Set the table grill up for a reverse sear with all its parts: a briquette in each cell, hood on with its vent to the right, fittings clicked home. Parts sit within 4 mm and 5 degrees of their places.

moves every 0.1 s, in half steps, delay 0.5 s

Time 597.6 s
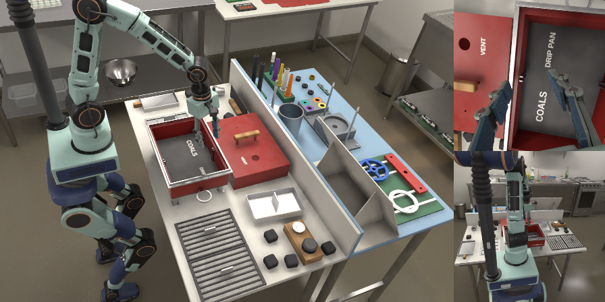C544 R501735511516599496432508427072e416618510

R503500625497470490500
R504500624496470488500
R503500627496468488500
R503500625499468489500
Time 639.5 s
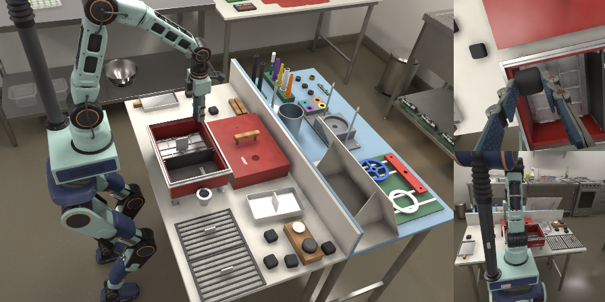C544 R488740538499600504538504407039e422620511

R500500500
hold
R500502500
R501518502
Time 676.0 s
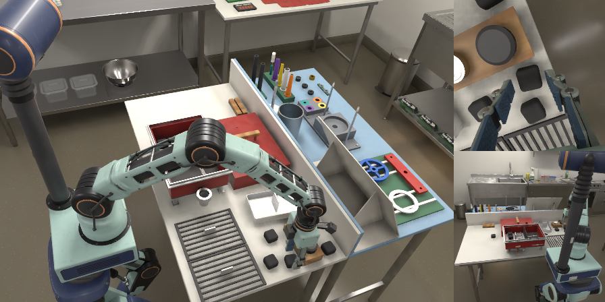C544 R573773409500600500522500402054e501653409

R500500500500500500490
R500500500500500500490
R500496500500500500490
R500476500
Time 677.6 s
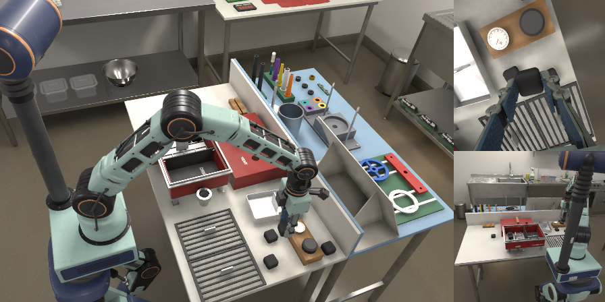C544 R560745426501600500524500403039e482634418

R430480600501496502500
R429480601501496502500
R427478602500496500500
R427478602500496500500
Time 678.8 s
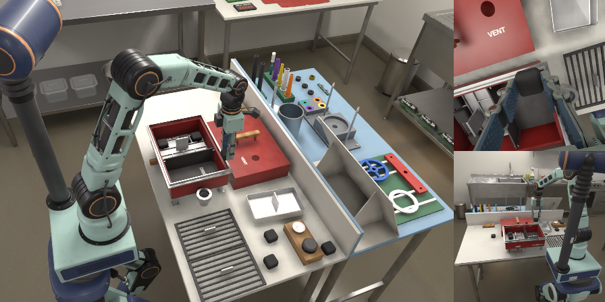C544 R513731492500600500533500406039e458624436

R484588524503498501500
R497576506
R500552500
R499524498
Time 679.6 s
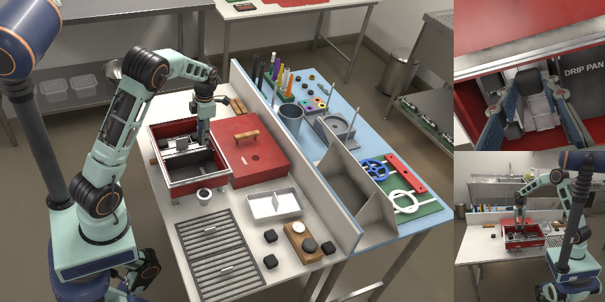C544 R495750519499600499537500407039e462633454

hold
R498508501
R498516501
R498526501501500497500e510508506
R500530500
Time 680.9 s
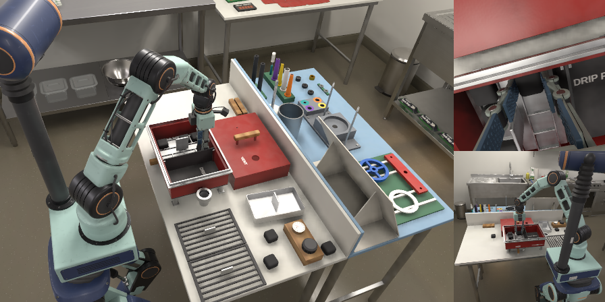C544 R494760519500600500537500407039e465636456

R500474500
R502450499
R509420491499500503500
R519402476
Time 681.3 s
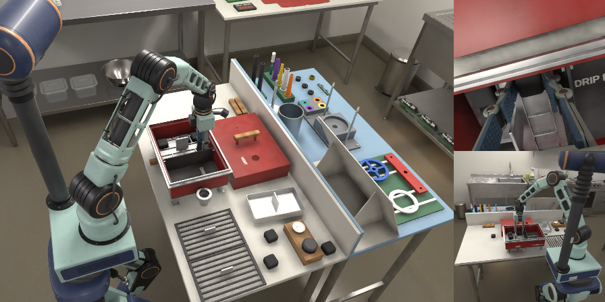C544 R494761519500600500537500407044e465637457

R537412451498500505500
R557430427496500509500
R571462411495500512500
R576490404495498512510
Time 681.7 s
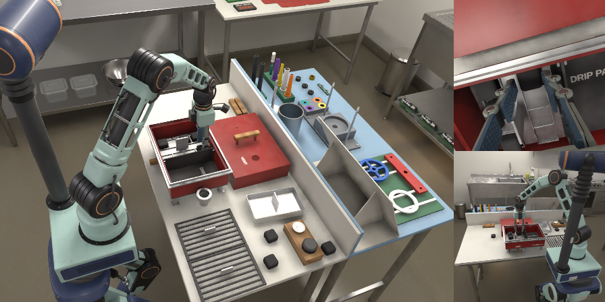C544 R495750518500600500537500407044e462633452

R579502402494498510500
R578506403494500510500
R577508401493500513500
R578508400495498512500
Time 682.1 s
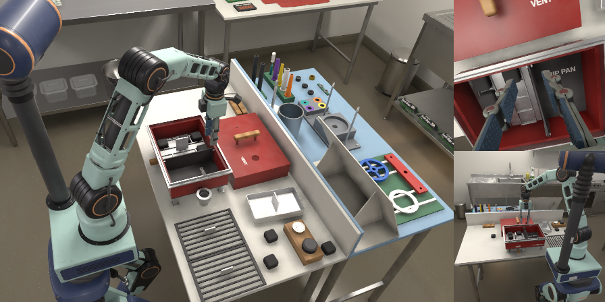C544 R506735504494600499537501407044e463628442

R578508403494498510500
R578506400493500508500
R579508402494500510500
R578508403496498509500
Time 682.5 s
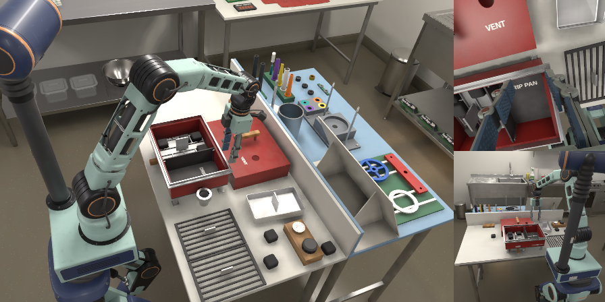C544 R523736482485599495538501407054e471630436

R576514404496498509500
R574524405494500510500
R568550415495500507500
R558574426497498506500
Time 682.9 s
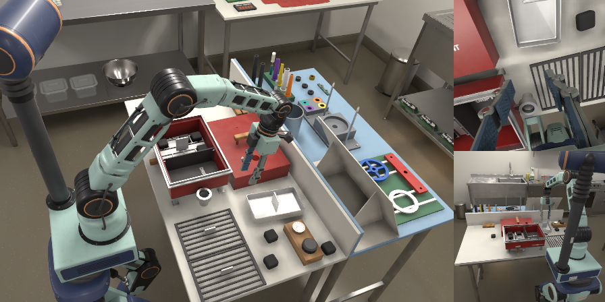C544 R540737460477597491538501408054e483637431

R536590452497498504500
R517594477498500501500
R506578495
R503554501
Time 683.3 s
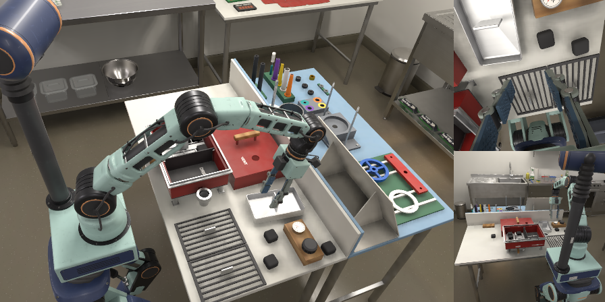C544 R557743440470595488539501408054e497650425

R499526503
hold
hold
hold
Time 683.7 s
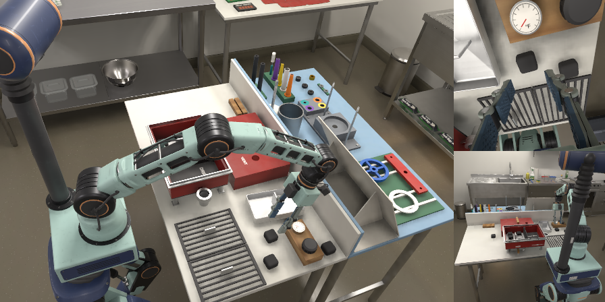C544 R562762433467594487539501408054e506662424

hold
hold
R499520503499496498500
R497538504499494498500
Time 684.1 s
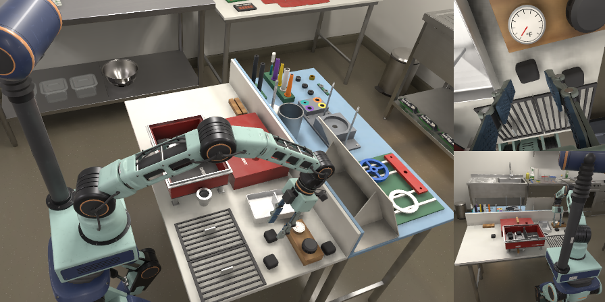C544 R562765433468594487540501408054e506663424

R499538503
R500526500500498500500
R500518500
R500514500500500500460
R500506500500500500460
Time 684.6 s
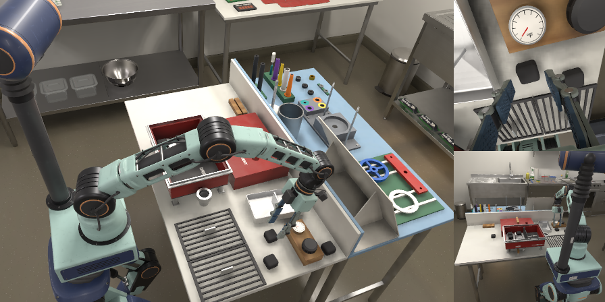C544 R561768433469594486541500409054e507665425

R500502500500500500460
R500500500500500500460
R500500500500500500490
R500500500500500500490
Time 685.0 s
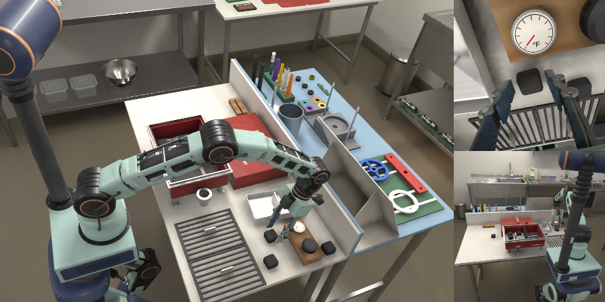C544 R561774433469594486542500409054e508667425

R500496500500500500490
R500474500
R499448503
R493418508
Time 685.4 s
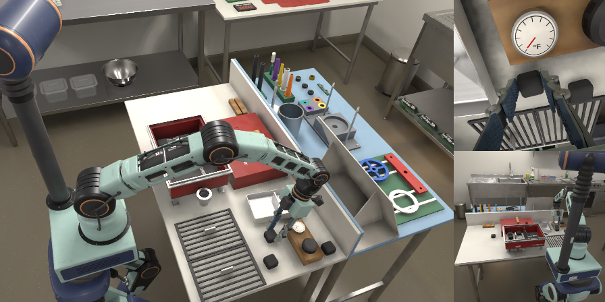C544 R561775433469594486542500409039e508667425

R484398517
R469392532
R455398548
R438418567499502503500
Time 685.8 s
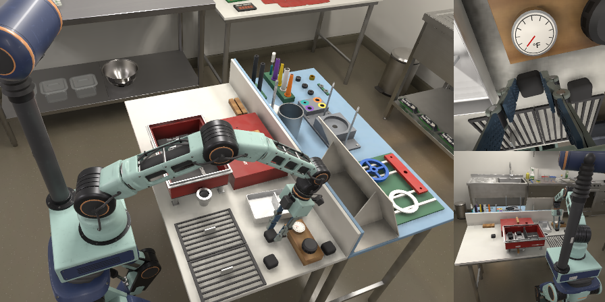C544 R562771433469594486542500409039e507664425

R427440581
R421462587499502503500
R419476590501502502500
R417484591501502502500
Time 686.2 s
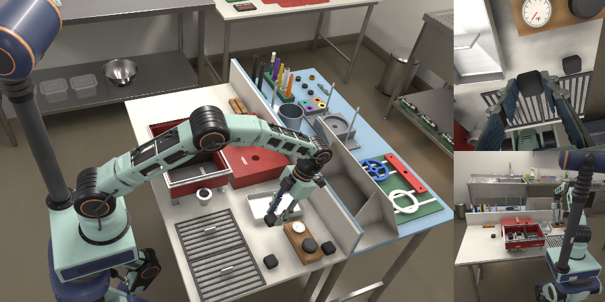C544 R557749439470594486542500409039e497650427

R414486595e461476520
R416484594501502502500
R417484591501504502500
R413486593
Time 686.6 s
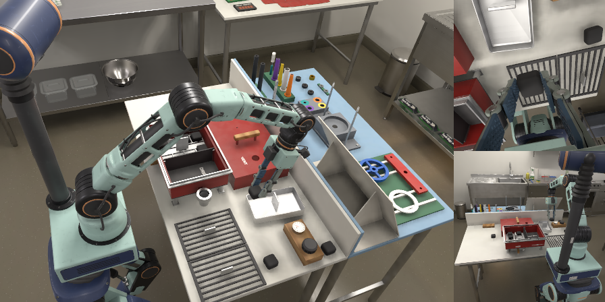C544 R540737457469594486541500409039e486640433

R414486595
R414484595500502500500
R416486594
R417498591501502502500
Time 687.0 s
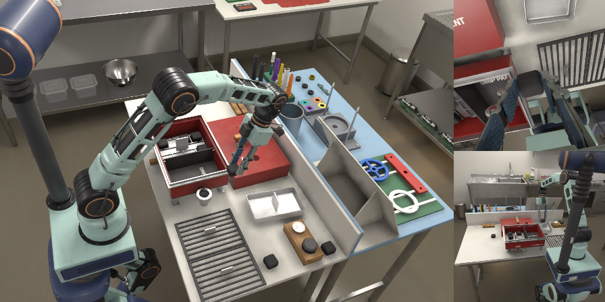C544 R522734477469594486540500408039e478635439

R421514587
R442546566503502501500
R463572542
R482572518
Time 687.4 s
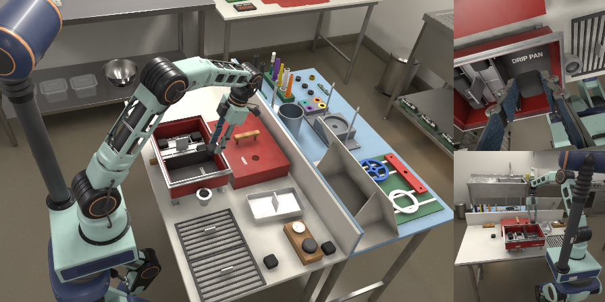C544 R503731498469594486538499408039e471634446

R497552504
R502526499
hold
hold
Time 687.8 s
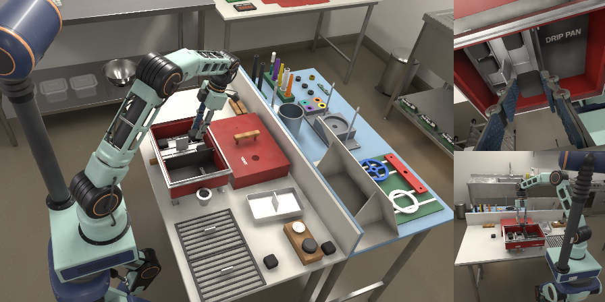C544 R488737515468594487538500407039e470638455

hold
R499510498
R499524498497502499500
R500542500
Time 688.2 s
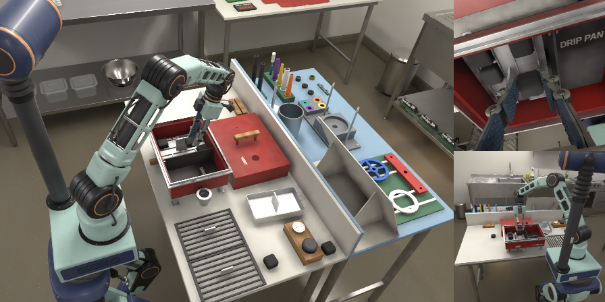C544 R487746516468594488537501407039e471641457

R498552501
R500548500
R500534500
R500522500
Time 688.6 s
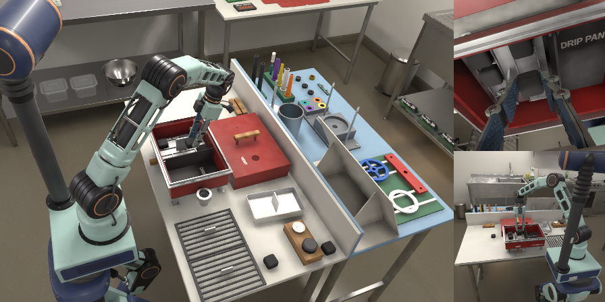C544 R487749516468594487537500407039e472641457

R500514500502500499510
R502506499502500499505
hold
hold
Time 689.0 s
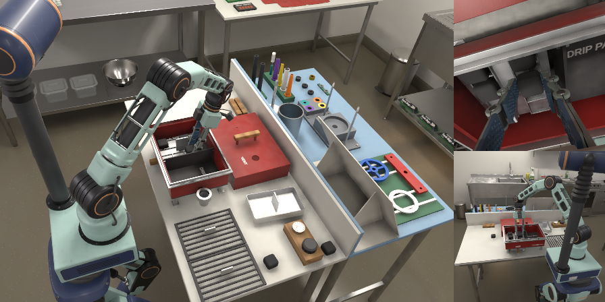C544 R487759516468594487536499407039e474645460

R500496500
R500474500
R498446501
R500416504
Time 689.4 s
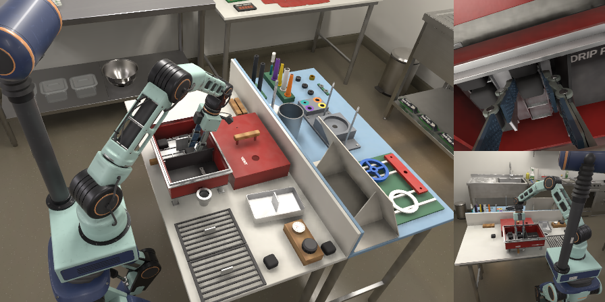C544 R487761516468594487536500407044e475646461

R499398516501500497500
R499408550506500486500
R498430587509500475500
R498466612512500467500
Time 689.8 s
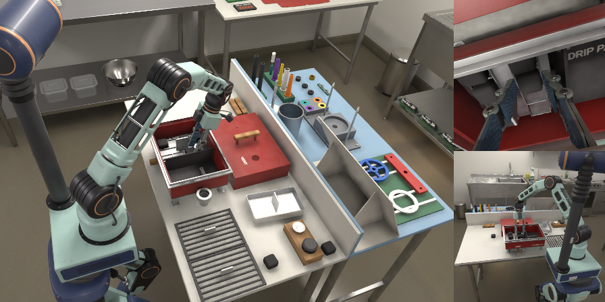C544 R487755516468594488536500407044e473643459

R499494627514500463510
R498506630515498460500
R499508632517498459500
R500512629518500461500
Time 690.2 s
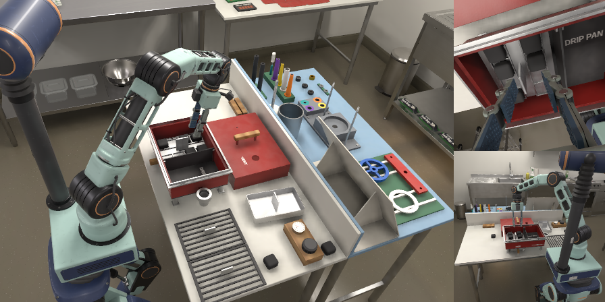C544 R487735526478597492536500407044e465638458

R500524624518500461500
R498558600515500467500
R498590573512500476500
R501610540
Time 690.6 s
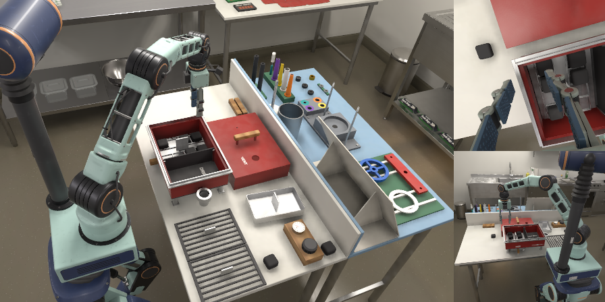C544 R487735554507600502537499407054e456644472

R503610514504498495500
R503586501
R499556498
R499530498
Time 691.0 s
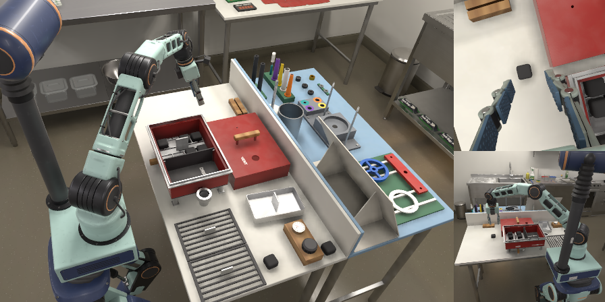C544 R487746576530595511536499407054e448657486

R502510499
hold
hold
R498520501500504500500
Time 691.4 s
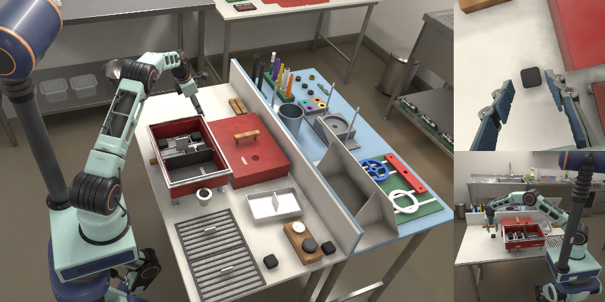C544 R487764578531594512537500407054e447665490

R497538499500508500500
R498540501500506500500
R498526501
R499518498
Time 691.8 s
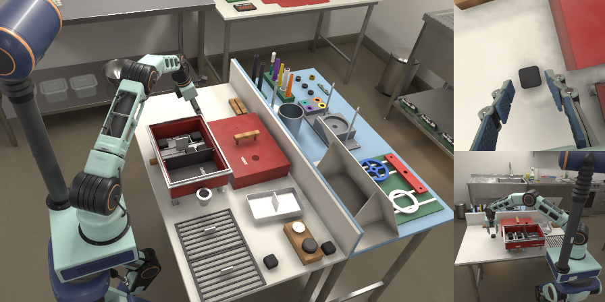C544 R487766578532594513537500407054e447665490

R500512500500500500460
R500506500500500500460
R500502500500500500460
R500500500500500500460
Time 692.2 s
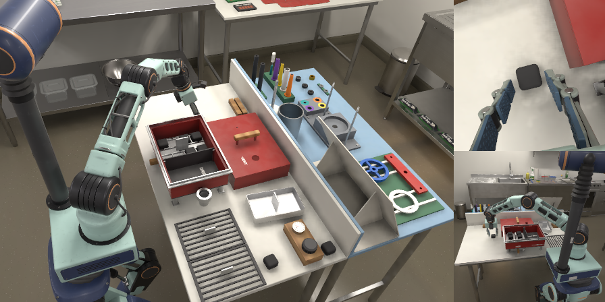C544 R487773578532594511533500406054e447670493

R500500500500500500490
R500500500500500500490
R500496500500500500490
R500478500
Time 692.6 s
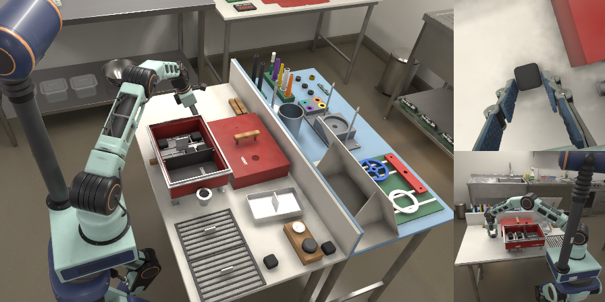C544 R487775578532594511533500406039e447670493

R500454500
R498424496e505462479
R497404490
R491392478
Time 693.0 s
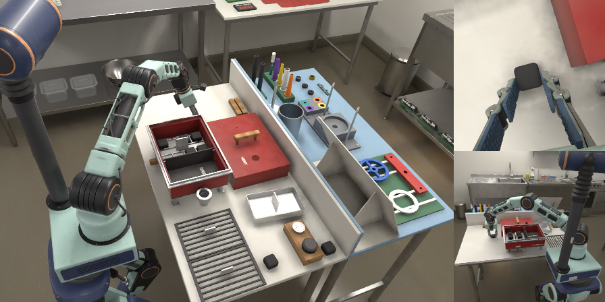C544 R487774578532594511533500406039e447670493

R481392465
R471406445
R464418426498498501500
R458440411
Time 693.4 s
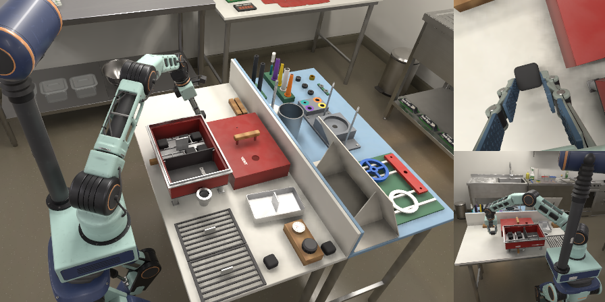C544 R486759577532594512533501406039e447662489

R453456403497498499500
R450470395497498499500
R450482395496498502500
R449500394496498502500
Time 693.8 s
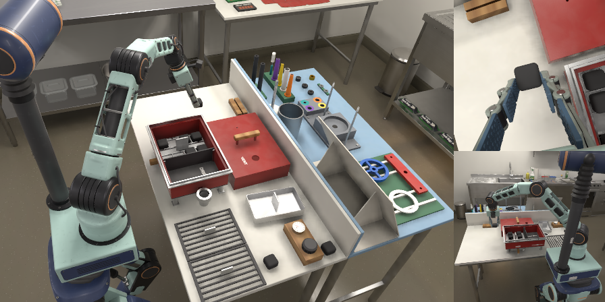C544 R481738565532594513534501406039e443643475

R453520403
R466550432
R481572460
R492568484
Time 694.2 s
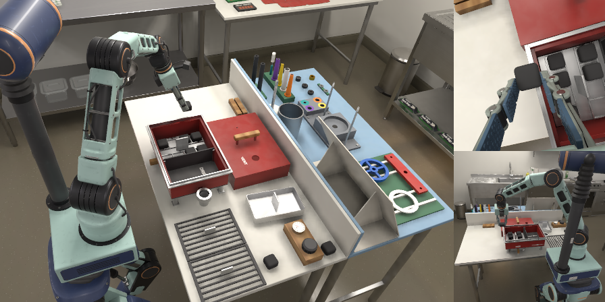C544 R470731543532594513536501407039e436627456

R497548495
R499522498500498500500
R500506500
hold
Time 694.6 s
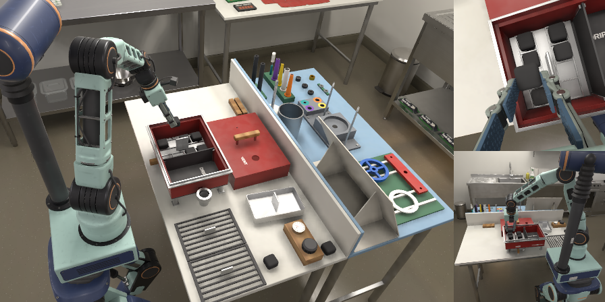C544 R462740528532594512536500407039e432623448

hold
hold
R498510501
R499524503
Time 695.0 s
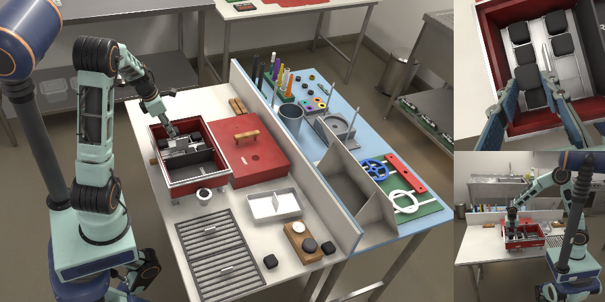C544 R462747527532594512537500407039e432625451

R501542502
R500552500501500502500
R499546498
R499532498
R500518500
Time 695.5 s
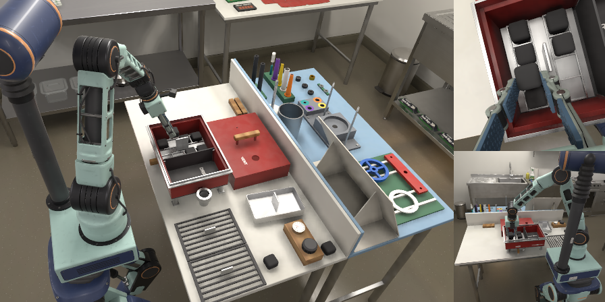C544 R462749527532594512537500407039e433626453

R500514500500500500510
R500508500500500500505
hold
R501500502
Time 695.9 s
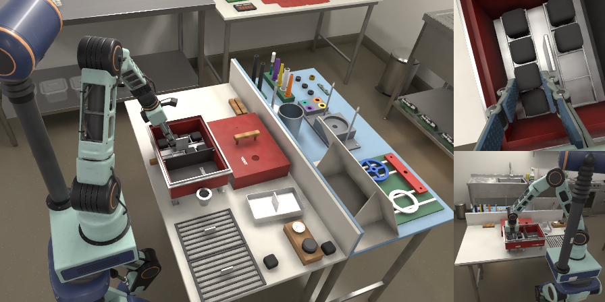C544 R462759527531594513537500407039e433629459

R500494500
R500474500
R500448500
R500418500
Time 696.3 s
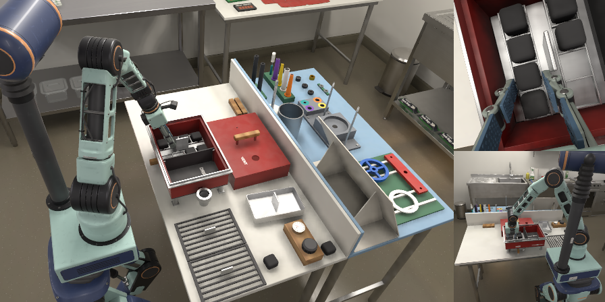C544 R462761527531594513537500407044e432630460

R505396497
R526394480
R554410460
R580450442
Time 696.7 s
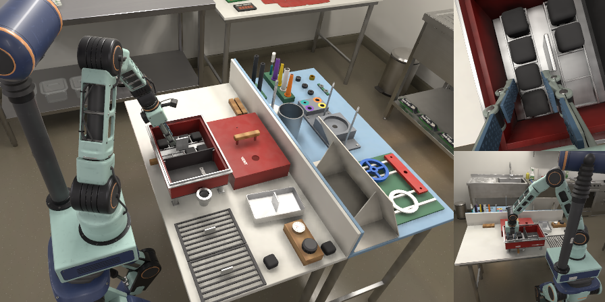C544 R462755527531594513537500407044e433627456

R594490430499500498510
R602508424
R602510424
R602512424
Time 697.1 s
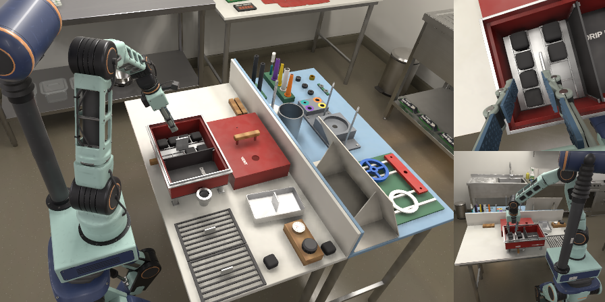C544 R468733523531594513537501407044e433620441

R602512424
R604512423
R600512425
R599512426
